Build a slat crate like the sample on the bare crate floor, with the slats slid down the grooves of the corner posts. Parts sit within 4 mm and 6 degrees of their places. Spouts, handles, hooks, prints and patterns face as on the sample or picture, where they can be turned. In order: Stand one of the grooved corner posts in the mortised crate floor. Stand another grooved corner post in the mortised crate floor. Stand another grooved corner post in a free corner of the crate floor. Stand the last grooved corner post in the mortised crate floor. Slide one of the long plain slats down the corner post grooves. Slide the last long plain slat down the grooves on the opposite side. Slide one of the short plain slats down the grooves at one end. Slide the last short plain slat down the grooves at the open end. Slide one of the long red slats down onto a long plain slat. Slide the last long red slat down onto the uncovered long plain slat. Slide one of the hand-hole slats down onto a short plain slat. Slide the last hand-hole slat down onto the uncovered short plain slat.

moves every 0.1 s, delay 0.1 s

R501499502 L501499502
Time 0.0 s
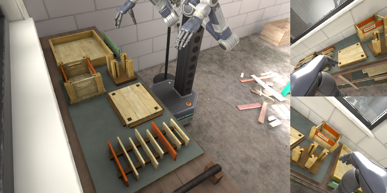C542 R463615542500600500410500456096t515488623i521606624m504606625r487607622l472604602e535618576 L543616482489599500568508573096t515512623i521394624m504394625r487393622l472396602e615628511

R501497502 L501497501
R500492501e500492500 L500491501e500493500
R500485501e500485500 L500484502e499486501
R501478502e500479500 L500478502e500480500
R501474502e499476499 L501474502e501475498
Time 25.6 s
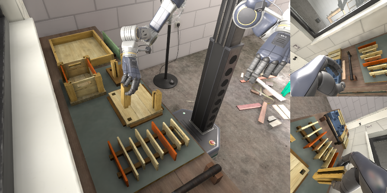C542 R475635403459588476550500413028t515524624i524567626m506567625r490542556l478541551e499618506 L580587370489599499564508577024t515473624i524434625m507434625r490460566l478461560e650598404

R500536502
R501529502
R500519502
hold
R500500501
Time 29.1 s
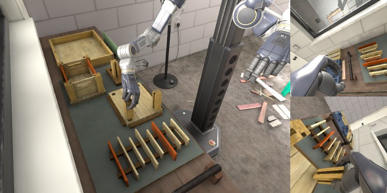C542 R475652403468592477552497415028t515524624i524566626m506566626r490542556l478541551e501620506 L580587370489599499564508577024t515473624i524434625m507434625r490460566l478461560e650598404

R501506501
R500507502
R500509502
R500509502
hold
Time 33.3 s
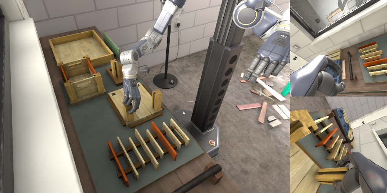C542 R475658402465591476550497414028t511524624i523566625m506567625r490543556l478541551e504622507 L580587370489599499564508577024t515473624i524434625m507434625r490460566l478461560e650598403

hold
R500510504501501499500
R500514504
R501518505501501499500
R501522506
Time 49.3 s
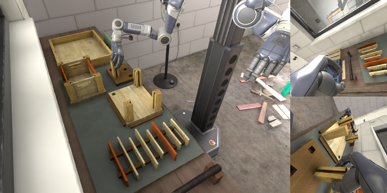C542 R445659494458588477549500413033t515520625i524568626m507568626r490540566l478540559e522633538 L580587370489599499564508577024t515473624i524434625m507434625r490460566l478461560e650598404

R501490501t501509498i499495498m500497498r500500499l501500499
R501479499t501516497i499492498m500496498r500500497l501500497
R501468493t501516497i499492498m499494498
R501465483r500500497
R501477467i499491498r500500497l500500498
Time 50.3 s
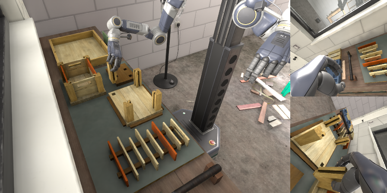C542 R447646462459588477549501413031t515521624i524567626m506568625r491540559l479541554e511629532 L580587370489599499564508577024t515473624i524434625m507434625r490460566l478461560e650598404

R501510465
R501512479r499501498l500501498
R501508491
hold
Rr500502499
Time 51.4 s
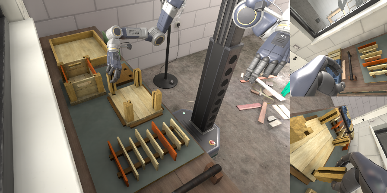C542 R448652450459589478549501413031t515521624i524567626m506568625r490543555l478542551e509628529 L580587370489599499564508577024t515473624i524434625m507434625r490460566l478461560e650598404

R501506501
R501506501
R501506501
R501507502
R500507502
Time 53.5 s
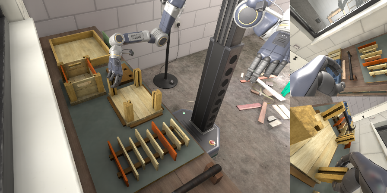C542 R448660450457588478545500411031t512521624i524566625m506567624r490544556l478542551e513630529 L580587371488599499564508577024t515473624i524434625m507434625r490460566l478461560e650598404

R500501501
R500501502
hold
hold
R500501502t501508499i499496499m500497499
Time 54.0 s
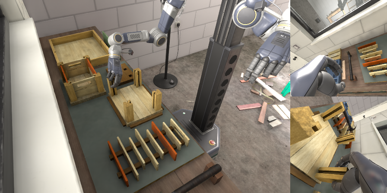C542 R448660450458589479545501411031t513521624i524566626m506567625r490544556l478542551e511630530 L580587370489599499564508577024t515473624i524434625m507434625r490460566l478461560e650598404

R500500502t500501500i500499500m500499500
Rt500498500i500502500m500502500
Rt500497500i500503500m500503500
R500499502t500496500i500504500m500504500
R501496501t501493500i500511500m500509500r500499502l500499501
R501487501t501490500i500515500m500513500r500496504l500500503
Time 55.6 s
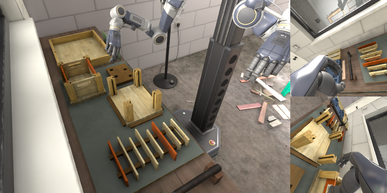C542 R446633482458590488525499403061t515509624i524584626m506584625r490540566l478539560e513630536 L580587370489599499564508577024t515473624i524434625m507434625r490460566l478461560e650598404

R497492553501510499500
R498493553500510498500
R498493550500510498500
R499494539501508499500
R499496527501505499500
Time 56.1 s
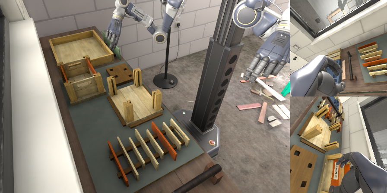C542 R444629509458591496508499400061t515509624i524584626m506584625r490540566l478539560e516630541 L580587371489599499564508577024t515473624i524434625m507434625r490460566l478461560e650598404

R500498515501503499500
hold
hold
hold
hold
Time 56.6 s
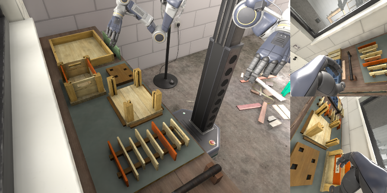C542 R444628512459591498505500400061t515509624i524584626m506584625r490540566l478539560e516630542 L580587370489599499564508577024t515473624i524434625m507434625r490460566l478461560e650598404

hold
L501501501
L502504499501499500500
L504509497502498500500
L505515495503496500500e501508511
L506520493504495499500e501510514
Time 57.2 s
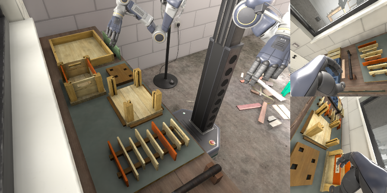C542 R444629512459591498505500400061t515509624i524584626m506584625r490540566l478539560e516630542 L581591369489599502561506579024t515473624i524434625m507434625r490460566l478461560e650601406

L507524493504495499500e499513516
L507530494505495499500e497517519
L506535494505495498500
L505539496505495497500
L504543499506495497500
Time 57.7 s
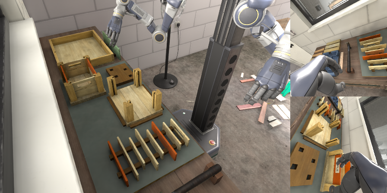C542 R444628512459591498505500400061t515509624i524584626m506584625r490540566l478539560e516630542 L584609366491599511553495585024t515473624i524434625m507434625r490460566l478461560e647610417

L501546502506496497500
L497547505505498497500
L493547508504499497500
L488546511504501497500e477521525
L482542513503503497500e474521523
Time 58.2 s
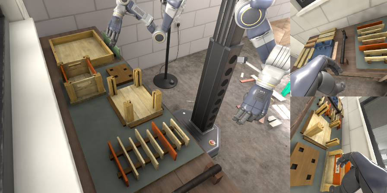C542 R444628512459591498505500400061t515509624i524584626m506584625r490540566l478539560e516630542 L581636369496598521550483585024t515473624i524434625m507434625r490460566l478461560e637622431

L476538514501504497500e472519521
L471532513499505497500e470517519
L467526512497507498500e468515516
L463519510496508499500e467513513
L461512507494508499500e467512509
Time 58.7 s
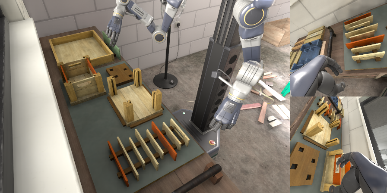C542 R444629512459591498505500400061t515509624i524584626m506584625r490540566l478539560e516630542 L564653375503598519558483579024t515473624i524434625m507434625r490460566l478461560e620632441

L461505504492508499500e467510507
L462498502491508500500e468508505
L463493499490508500500e471505502
L466490497490507500500e473504500
L469487496490506501500
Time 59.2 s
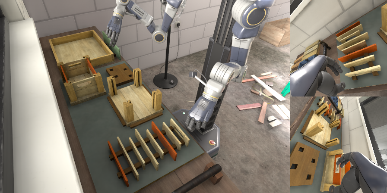C542 R443629512459591498505500400061t515509624i524584626m506584625r490540566l478539560e516630541 L542652374507600501570495572024t515473624i524434625m507434625r490460566l478461560e602635442

L473486495490505501500
R501499500 L477486496491505500500
L483487496492504500500
L487489497494503500500
L492492498496501501500e494500497
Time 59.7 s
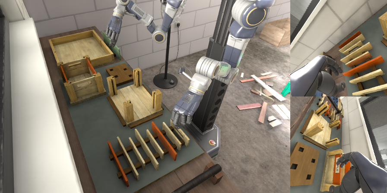C542 R443629512459591498505500400061t515509624i524584626m506584625r490540566l478539560e516630542 L530645371506599485575505566024t515473624i524434625m507434625r490460566l478461560e592636441

L497495499e499500497
L501498499499500500500
hold
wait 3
L501500500
L502500499
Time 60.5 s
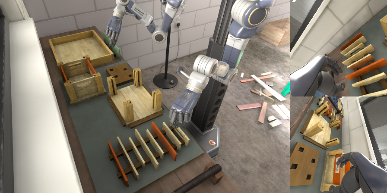C542 R443629512459591498505500400061t515509624i524584626m506584625r490540566l478539560e516630542 L529643370506598483576507565024t515473624i524434625m507434625r490460566l478461560e592636440

hold
hold
L490499496499501499500
L478498492497503497500
L465497488495505495500
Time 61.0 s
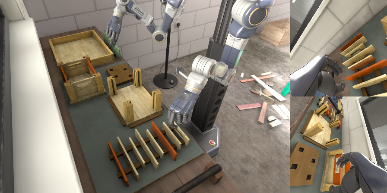C542 R444628512459591498505500400061t515509624i524584626m506584625r490540566l478539560e516630542 L525643368508598481577506564024t515473624i524434625m507434625r490460566l478461560e586636439

L455496484494506494500
L450496482493506493500
L450497482492506493500
L452503483493506494500
L455511484494505495500
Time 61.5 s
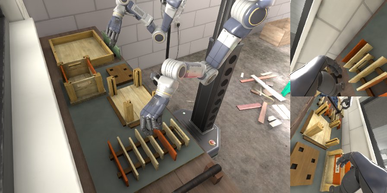C542 R443629512459591498505500400061t515509624i524584626m506584625r490540566l478539560e516630541 L498643357518593468584502554024t515473624i524434625m507434625r490460566l478461560e562629433

L461520485495504496500
L466529487496503497500
L472536490
L479538492499501500500
L485532494
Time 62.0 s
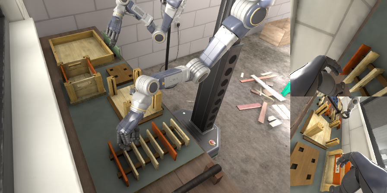C542 R443629512459591498505500400061t515509624i524584626m506584625r490540566l478539560e516630542 L480659350522590462587499550024t515473624i524434625m507434625r490460566l478461560e553623427

L489524496
L495513498499500501500
L500505500
hold
hold
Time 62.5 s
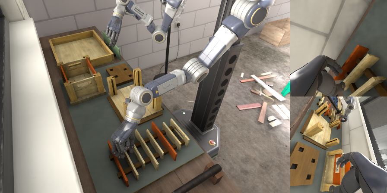C542 R443629512459591498505500400061t515509624i524584626m506584625r490540566l478539560e516630541 L477665349522590461587500549024t515473624i524434625m507434625r490460566l478461560e551621426

L502508501t500497500i500504500m500504500
L502516501t500496500i500505500m500505500
L501518501i500505500
L501514500t500496500i500505500m500505500
L501508500i500505500m500505500
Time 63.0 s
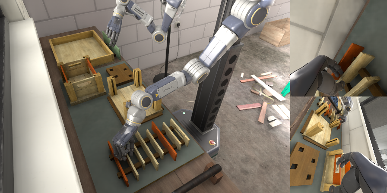C542 R443629512459591498505500400061t515509624i524584626m506584625r490540566l478539560e516630541 L477673349522590461587500549015t515469624i524439625m507439625r490460566l478461560e552622425

L501503500t500497500i500505500m500505500
L501500500t500497500i500505500m500505500
Lt500496500i500505500m500505500
Lt500496500i500506500m500505500
L502498500t500498499i500502499m499501499
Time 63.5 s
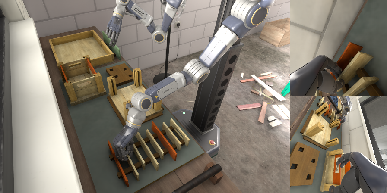C542 R443629512459591498505500400061t515509624i524584626m506584625r490540566l478539560e516630541 L477674349522590461587500549005t515466625i524446626m507446626r490460566l478461560e552622425

L502489500t501492497i499503498m499503498r500500498l500500499
L501478500t501486495i498505497m499505497r500500497l501500497
L501466501t501485495i498506497
L501457503i498507497m500506497r500500497
L499455513t501487496r500500497l501500498
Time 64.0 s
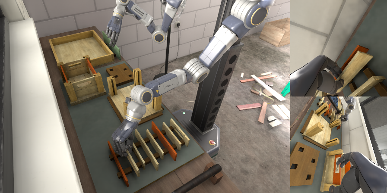C542 R443629512459591498505500400061t515509624i524584626m506584625r490540566l478539560e516630541 L477660349522590461587500549004t515464624i524446625m506446625r490460563l479461557e551622426

L497458524l500500498e492496512
L495461532r500500497l500500498
L494462537r500500497l500500498
L493466541500500500500
L493471544r500499497l500499498
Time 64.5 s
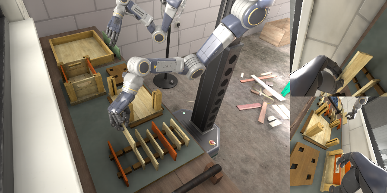C542 R443629512459591498505500400061t515509624i524584626m506584625r490540566l478539560e516630542 L473638367521590461587501549003t515464624i523446625m507446625r491460559l479460554e548620434

L493481548500500500500
L492491551
L492497552500500500500r499499499l500499499
L492500552
L492501553499500500500
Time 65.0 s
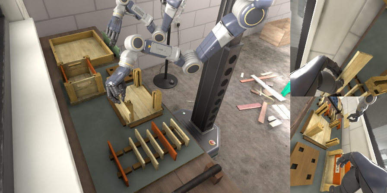C542 R443629512459591498505500400061t515509624i524584626m506584625r490540566l478539560e516630542 L467633395521589460587501549003t515464624i523446625m507446625r490459557l478459552e548620443

L491500553r500499499l500499499
L492500552500501501500e497494520
L492500549
L495503538500500500500
L497504525
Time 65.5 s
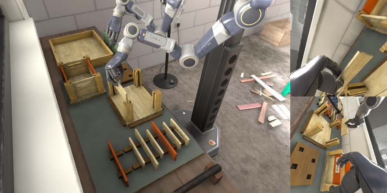C542 R443629513459591498505500400061t515509624i524584626m506584625r490540566l478539560e516630541 L462634422520589459587503548003t515464624i523446625m507446625r490458556l478458551e547618453

L499503512
hold
hold
hold
hold
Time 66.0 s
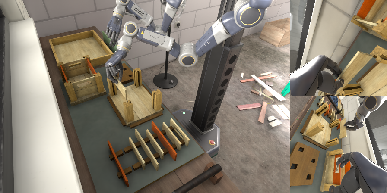C542 R443629512459591498505500400061t515509624i524584626m506584625r490540566l478539560e516630541 L461635425520589459587502548003t515464624i523446625m507446625r490458556l478458551e547617454

hold
hold
L501498499
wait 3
L501503500499500499500
L501506501498501498500
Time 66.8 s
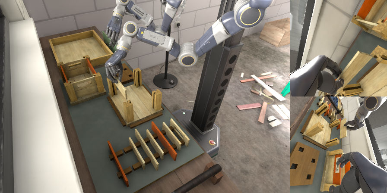C542 R443629512459591498505500400061t515509624i524584626m506584625r490540566l478539560e516630541 L461635425521589459588502548003t515464624i523446625m507446625r490458556l478458551e547617454

L501506500
L501504500
L501504499
L501504500
L501503500
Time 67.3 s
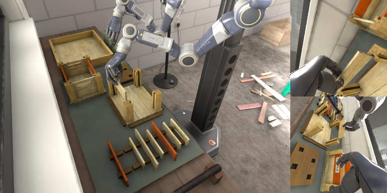C542 R443629512459591498505500400061t515509624i524584626m506584625r490540566l478539560e516630541 L461638426522588457588502548003t515464624i523446625m507446625r490458556l478458551e547617453

L501502501
L502502500
L502503500501500500500
L502502499
L502502498502500501500
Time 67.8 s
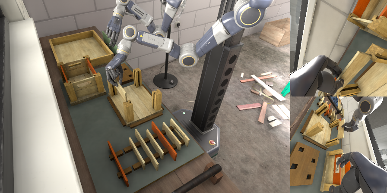C542 R443629512459591498505500400061t515509624i524584626m506584625r490540566l478539560e516630541 L461640426522588458588501548003t515464624i523446625m507446625r490458556l478458551e547618453

hold
hold
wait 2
L501507500
L502516500
L502524499
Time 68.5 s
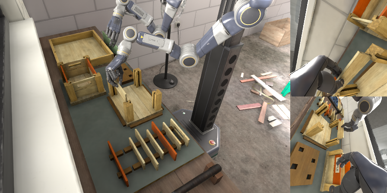C542 R443629513459591498505500400061t515509624i524584626m506584625r490540566l478539560e516630541 L461643426521589459588501548003t515464624i523446625m507446625r490458556l478458551e549619453

L502528499501500501500
L502530500
L502530500501500501500
L502529499i499506498m499507497r500499500
L502527499
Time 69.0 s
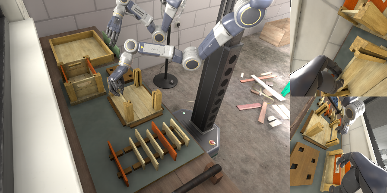C542 R443629512459591498505500400061t515509624i524584626m506584625r490540566l478539560e516630541 L461659426520590460588501548003t515464624i523446625m507446625r490458556l478458551e552622451

L502522499
L501514500501500501500
L501506500
hold
L502501500
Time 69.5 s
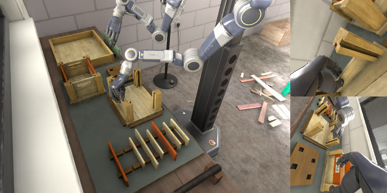C542 R443628512459591498505500400061t515509624i524584626m506584625r490540566l478539560e516630541 L461668425519590461588502548003t515464624i524446625m507446625r490457556l478458551e553622450

hold
Lt500491497i499505498m499505497
Lt500497499i500502499m500502499
L501499500t500501500i500499500m500499500
Lt500502500i500497500m500498500
Lt500503500i500496500m500496500
L502498499t500504500i500495500m500496500
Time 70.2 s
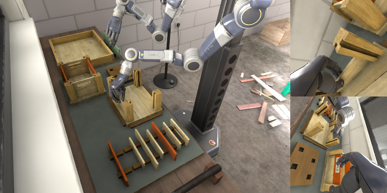C542 R443629512459591498505500400061t515509624i524584626m506584625r490540566l478539560e516630541 L461668426519590461588502548007t515466624i524444625m506444625r490457556l478458551e553622450

L502495499t500508500i500491500m500490500r500502504l501502502
L502487500t500505500i500492500r500501503l500501503
L501478500r500502507l500501504
L501465500r500500504l500501503
L502454499r500501503l501503504e492493507
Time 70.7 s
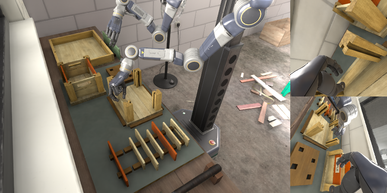C542 R443629512459591498505500400061t515509624i524584626m506584625r490540566l478539560e516630542 L461661425519590461588502548024t515473624i524434625m506434625r490459561l478459554e552622451

L503450496r500500502l501502503
L506453490r500500502l501500504
L514469475r500500502l500500502
L521487461500499499500r500500502
L524498453l500500501
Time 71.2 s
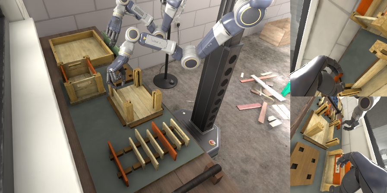C542 R443629513459591498505500400061t515509624i524584626m506584625r490540566l478539560e516630541 L465639418519590461588502548024t515473624i524434625m506434625r490459565l479461559e552622450

L525501452
L525502453
L524502454
L524503454499499499500r500501500
L524506454
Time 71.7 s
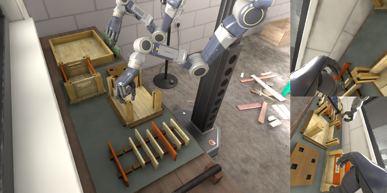C542 R443629512459591498505500400061t515509624i524584626m506584625r490540566l478539560e516630541 L479640392520590461587501548024t515473624i524434625m506434625r490459566l479461560e559627442

L522512457
L521518461e510506494
L519525466
L516531471
L513534476
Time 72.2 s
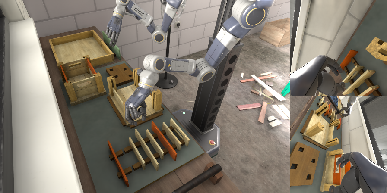C542 R443629512459591498505500400061t515509624i524584626m506584625r490540566l478539560e516630542 L490650371522590461587500549024t515473624i524434625m506434625r490460566l479461560e566631438

L511535480
L509530485
L507521490
L504511495
hold
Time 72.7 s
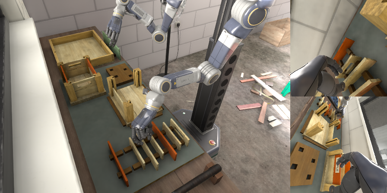C542 R443628512459591498505500400061t515509624i524584626m506584625r490540566l478539560e516630542 L495665362522590461587500549024t515473624i524434625m506434625r490460566l479461560e570632436

hold
hold
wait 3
L500499500
hold
hold
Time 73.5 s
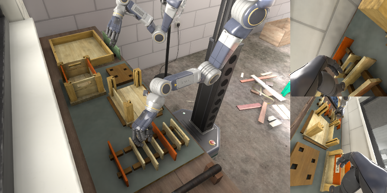C542 R443629512459591498505500400061t515509624i524584626m506584625r490540566l478539560e516630542 L495666362522590461587500549024t515473624i524434625m506434625r490460566l479461560e570632436

hold
L502507501t500496500i500504500m500505500
L502515501500499500500
L501517500i500505500
L501514500t500497500i500505500m500505500
L501508500t500497500i500505500m500505500
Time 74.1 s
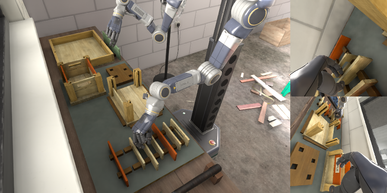C542 R443629512459591498505500400061t515509624i524584626m506584625r490540566l478539560e516630542 L495672362522590461587500550015t515469624i524439625m506439625r490460566l479461560e571633437

L501503500i500505500m500505500
Lt500497500i500505500m500505500
Lt500497500i500505500m500505500
Lt500497500i500505500m500505500
L501498500t500499499i499501499m500501499
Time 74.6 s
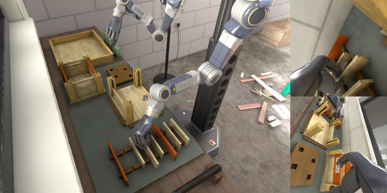C542 R443629512459591498505500400061t515509624i524584626m506584625r490540566l478539560e516630542 L495673362522590461587500550006t515466624i524446626m507446626r490460566l479461560e571633437

L501489500t501493498i499503499m500502498r500500499l500500498
L501478500t501487496i498504498m499504497r500500497l501500497
L501467500t501486496i499506498m499506497
L501459502t501486496i498507497m499507497r500500497l501499497
L501455509r500500497
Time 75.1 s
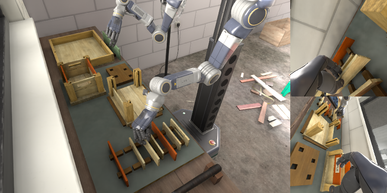C542 R443629512459591498505500400061t515509624i524584626m506584625r490540566l478539560e516630542 L495660362522590461587500550004t515464624i524446625m506446625r490460563l479461557e569632436

L501455518l500500498
L502456525r500500497l500500498
L502457531
L502463537500500500500r500499497l500499498
L502471542e496497512
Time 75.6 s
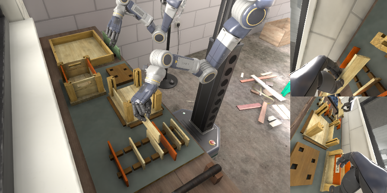C542 R443629512459591498505500400061t515509624i524584626m506584625r490540566l478539560e516630542 L495636377521590461587501549003t515464624i523446625m506446625r491460559l479460554e565630439

L502483547500500500500e502499514
L502493551r499499498l500499498
L502499553500500500500
L502501553
L502501552500500500500r500498499l500499499
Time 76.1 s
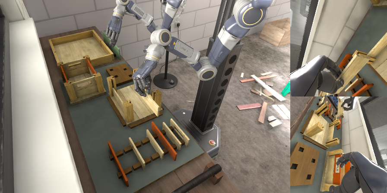C542 R443629512459591498505500400061t515509624i524584626m506584625r490540566l478539560e516630541 L495632406521589460587502549003t515464624i523446625m506446625r490459556l478459551e569631445

L502501552
L502501553500501500500
L502500553
L502500552500500500500
L502501548
